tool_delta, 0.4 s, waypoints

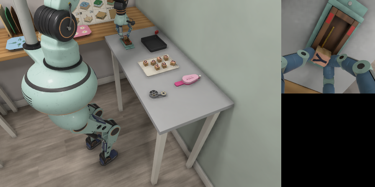R -112 626 1108, 1 100 0, -92 1 -39, 16, tips 0 -32 148, 7 5 145, -6 5 145. Base. Camera 1469, 1 73 69, 100 -1 0

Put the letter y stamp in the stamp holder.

R500500501500500500514t500489499i505503500m495503500 B500500500
